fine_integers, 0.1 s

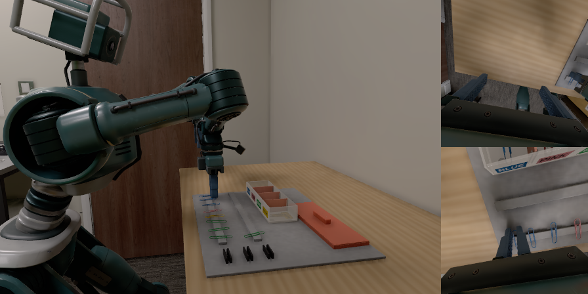R 367 58 21, 1 -1 -100, 2 -100 1, 11. L 344 282 146, 0 0 -100, 0 -100 0, 110. Base. Camera 258 -800 305, 15 98 -16, 99 -16 -2
36715,5827,2117,31333,376,134,1058,34389,28184,14626,31415,2,-7,11000,0,0,0

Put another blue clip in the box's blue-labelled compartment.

36713,5827,2317,31338,387,145,833,34392,28187,14596,31415,2,-7,11000,-16,-14,0
